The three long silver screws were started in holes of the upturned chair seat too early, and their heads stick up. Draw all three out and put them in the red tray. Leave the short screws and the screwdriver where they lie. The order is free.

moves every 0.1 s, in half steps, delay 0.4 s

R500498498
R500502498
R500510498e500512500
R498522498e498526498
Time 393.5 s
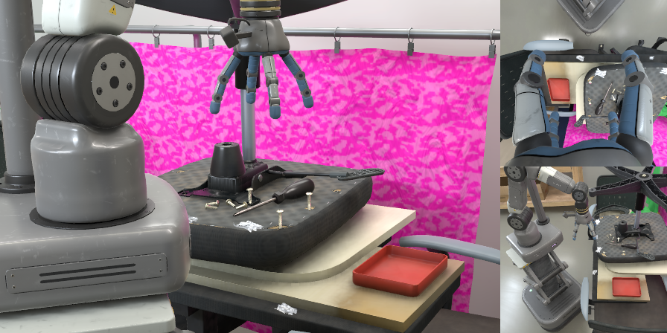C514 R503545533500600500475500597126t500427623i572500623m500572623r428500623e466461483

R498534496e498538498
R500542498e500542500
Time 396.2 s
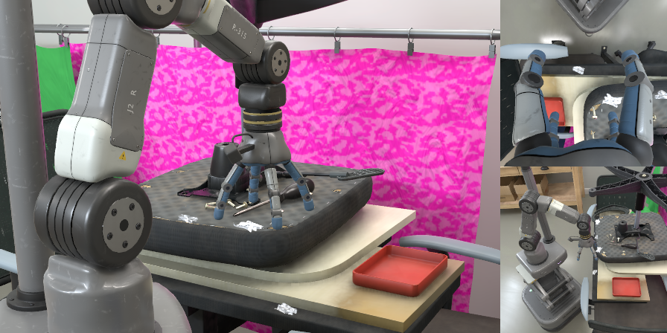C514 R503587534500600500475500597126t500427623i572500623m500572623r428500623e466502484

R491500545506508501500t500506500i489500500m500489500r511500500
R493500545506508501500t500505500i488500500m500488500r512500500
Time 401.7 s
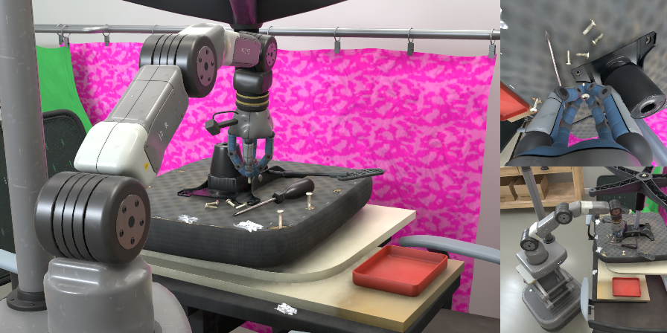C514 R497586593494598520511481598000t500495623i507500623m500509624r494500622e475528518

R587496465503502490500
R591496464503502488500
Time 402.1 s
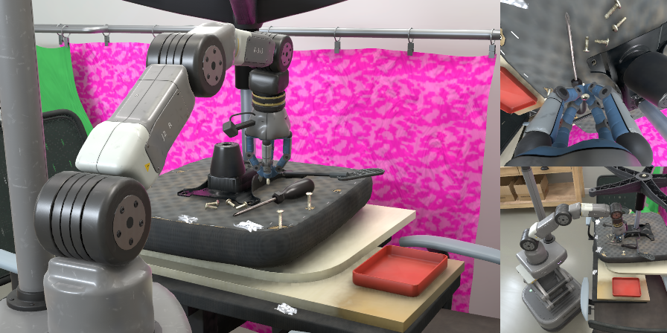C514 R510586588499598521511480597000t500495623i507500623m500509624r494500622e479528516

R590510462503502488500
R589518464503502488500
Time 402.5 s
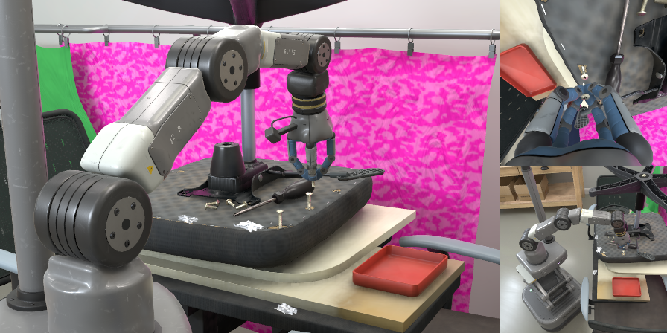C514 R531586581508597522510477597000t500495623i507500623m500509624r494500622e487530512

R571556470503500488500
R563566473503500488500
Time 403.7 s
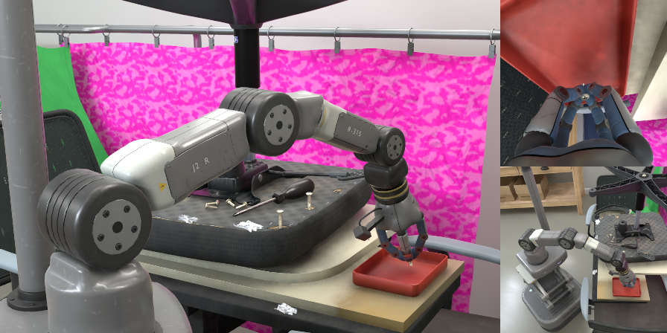C514 R567621568528593525506472596000t500495623i507500623m500509624r493500623e502549509

Rt500507496i488502493m500485491r512502493
Rt500502499i496501498m500495498r504501498
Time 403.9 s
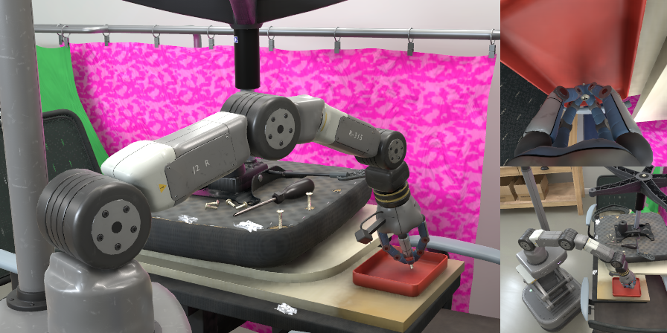C514 R567621568528593525506472596000t500495623i507500623m500509624r493500623e502549509

R500504498t500499500i501500500m500501500r499500500
Rt500497500i503500500m500503500r497500500
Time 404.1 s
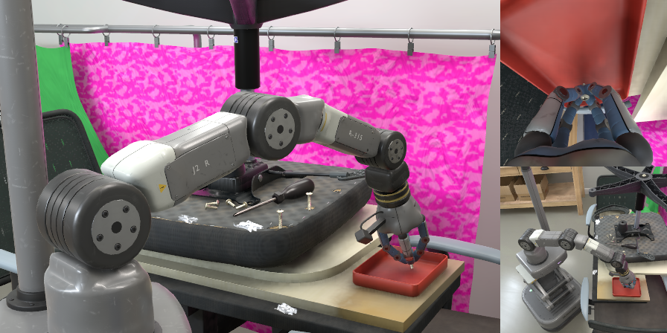C514 R567621568528593525506472596000t500495623i507500623m500509624r493500623e503549509

Rt500495500i505500500m500504500r495500500
Rt500482500i518500500m500516499r483500500
R496492498t500483500m500515499r483500500
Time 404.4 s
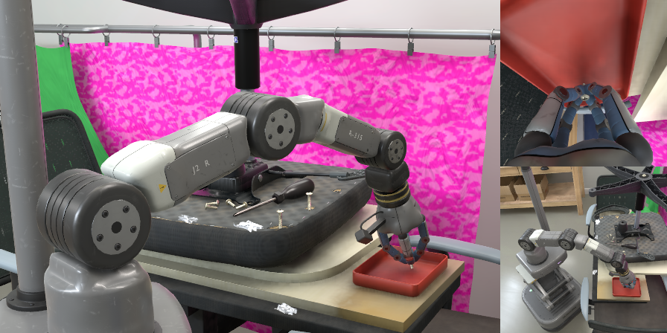C514 R567621568528593525506472596001t500495623i508500623m500509624r493500623e503549509

R488478497i512500500m500511499r487500500
R475464495500500502500t500495500r494500500
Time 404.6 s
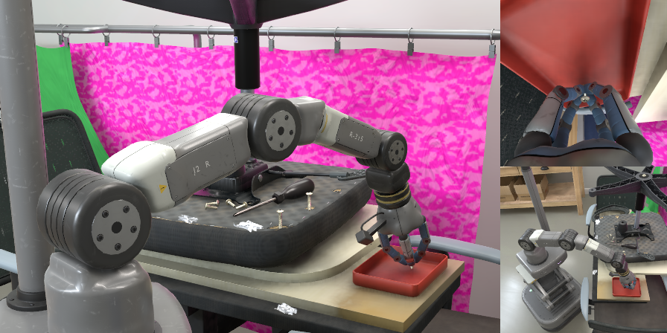C514 R568622568528593525506472596005t500493623i509500623m500511624r491500623e503550510

R459444490499500508500m500501500
R444430486497500512500
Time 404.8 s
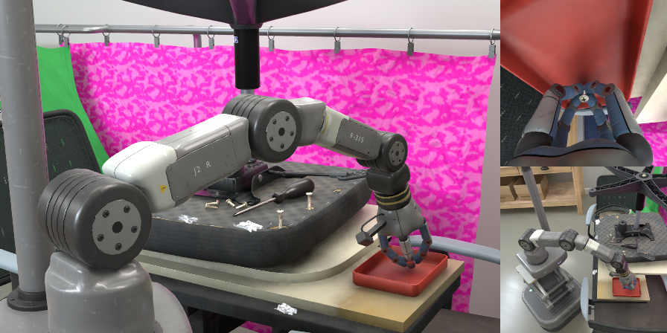C514 R568622568528593525506472596020t500484623i516500623m500518624r484500623e503549509

R434426483495500513500
R426428482496498515500
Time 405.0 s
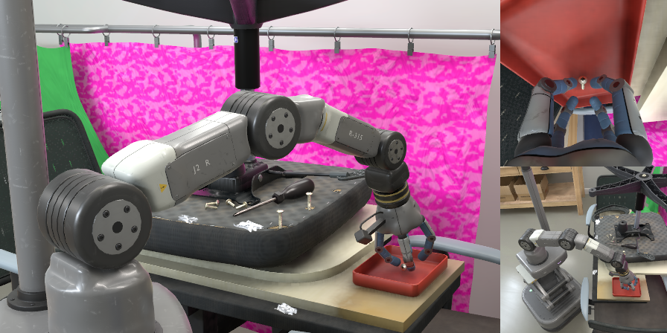C514 R566619568528593525506472596035t500476623i524500623m500524623r476500623e501545509

R419434481496498515500
R415442479496498515500
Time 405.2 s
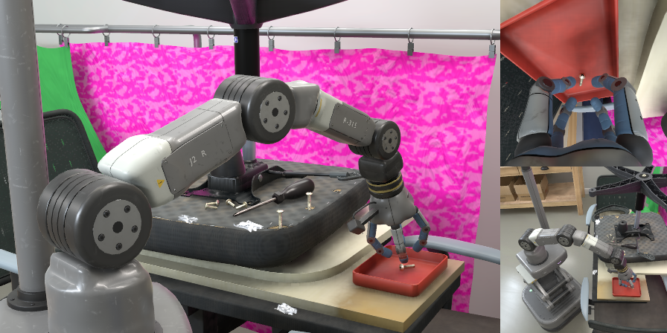C514 R561613567524594524507473596036t500475623i525500623m500525623r475500623e498537507

R411450479496498515500
R407458478496500517500
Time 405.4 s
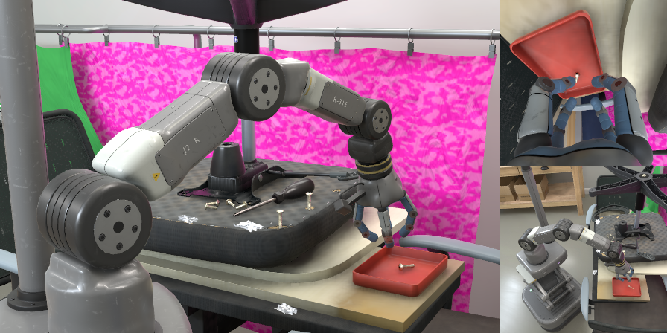C514 R553605565520595523508475596036t500475623i525500623m500525623r475500623e494529505

R405466478496500517500
R405474478496498515500
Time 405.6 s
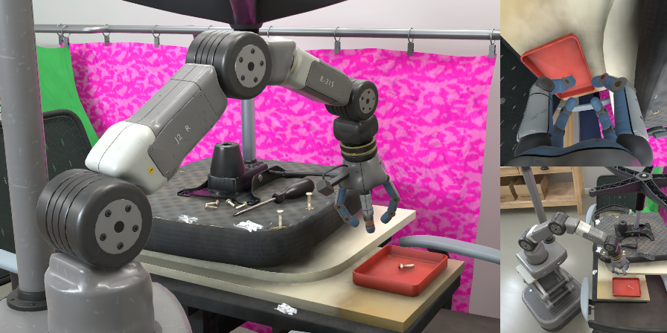C514 R544598563515597522509477597036t500475623i525500623m500525623r475500623e489522502

R411482479497498512500
R421490480497498512500
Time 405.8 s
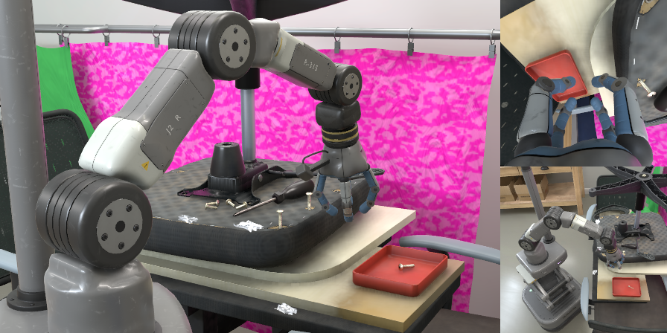C514 R534593560509597520510479597036t500475623i525500623m500525623r475500623e484516500

R440494484
R459496490498500504500
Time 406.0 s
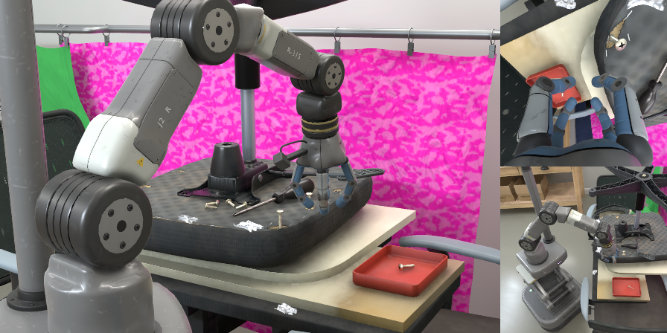C514 R524590558504598519511481598036t500475623i525500623m500525623r475500623e479512497

R479498494
hold
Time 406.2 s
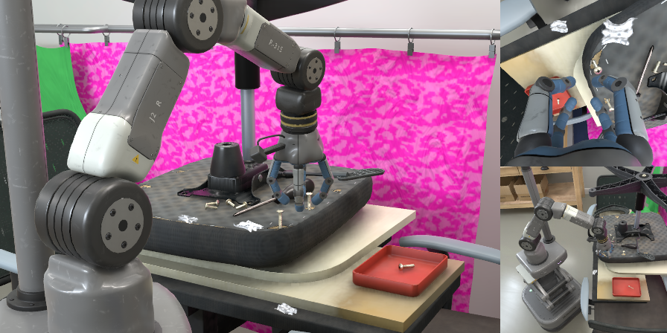C514 R514589556500598518511482598036t500475623i525500623m500525623r475500623e475509494

R500498498
hold
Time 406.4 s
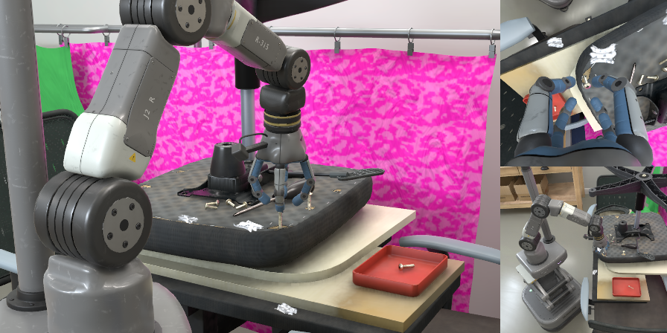C514 R508589554497599517511483598036t500475623i525500623m500525623r475500623e472507493

R500498500t500505500i496500500m500495500r504500500
R507500507
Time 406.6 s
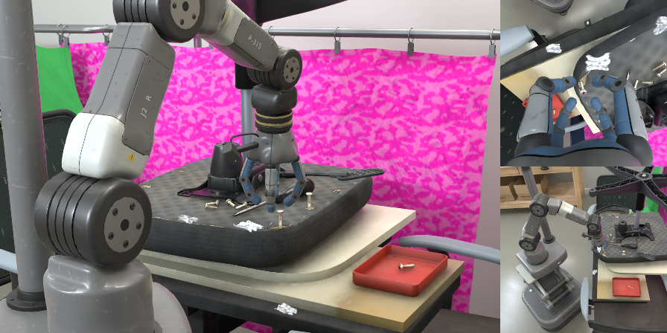C514 R507589554497599517511484598036t500475623i525500623m500525623r475500623e472507492

R516504514i496500500r504500500
R516512514t500503499i496500499m500496499r504500499
R511516513t500506498i491500497m500491497r509500497
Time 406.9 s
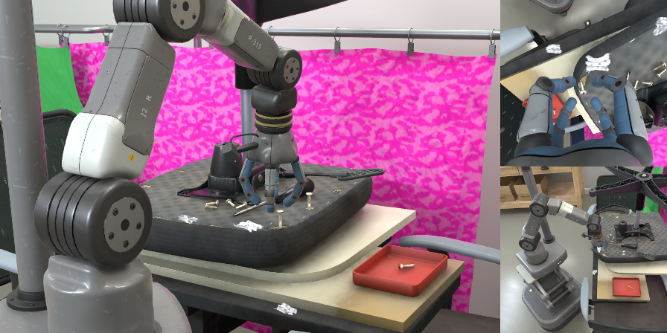C514 R507589554497599517511484598036t500475623i525500623m500525623r475500623e472507493

R507520507t500502499i498500499m500498499r502500499
R502524500t500504499i494500498m500494498r506500498
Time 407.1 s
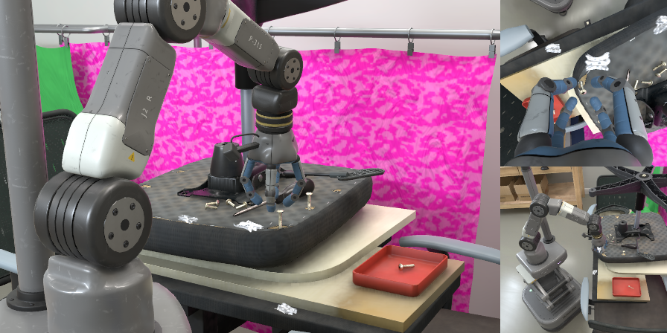C514 R508589555497599517511484598029t500479623i522500623m500521623r478500623e474508494

R500522498t500502502i499500502m500499502r501500502
R498514498
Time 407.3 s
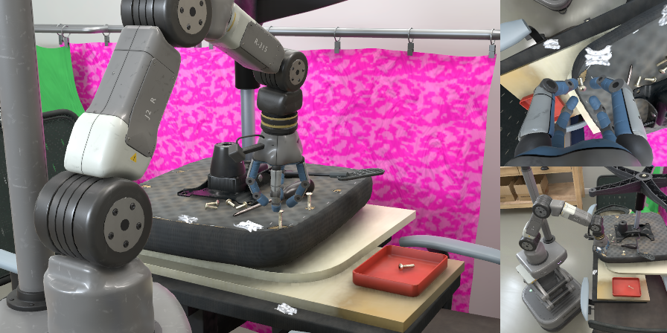C514 R510591557496599516511484598025t500481623i520500623m500520623r480500623e475510496

R498506498t500502501i499500502m500499502r501500502
Rt500505500i496500500m500496500r504500500
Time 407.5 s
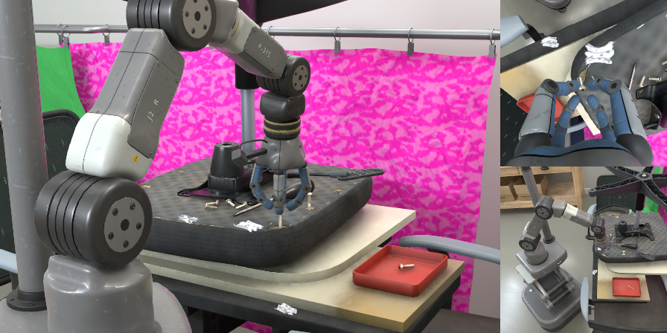C514 R510594558497599517511484598019t500483622i517500621m500516621r483500621e476511497

Rt500506500i495500500m500495500r505500500
R500494498t500505500i495500500m500494500r505500500
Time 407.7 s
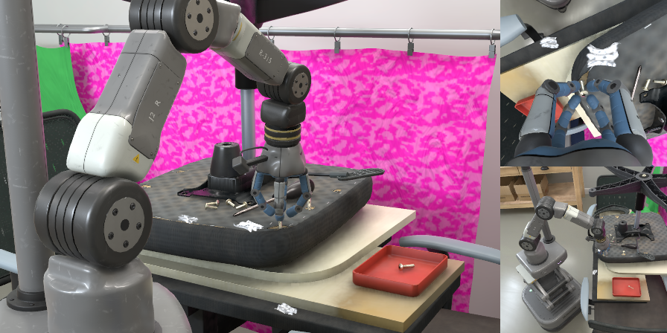C514 R510596558497599517511484598017t500485623i515500622m500515622r485500622e476511498

R500488498t500505500i495500500m500495500r505500500
R500480498t500505500i495500500m500494500r505500500
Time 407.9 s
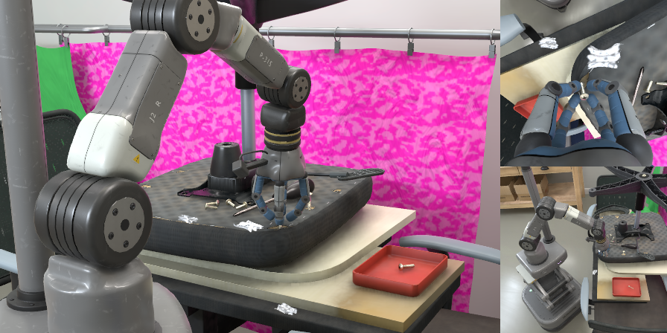C514 R510597558497599517511484598015t500486623i515500623m500515623r485500623e476511498

R498466498t500501500i495500500r505500500
R498458498m500499499r506500500
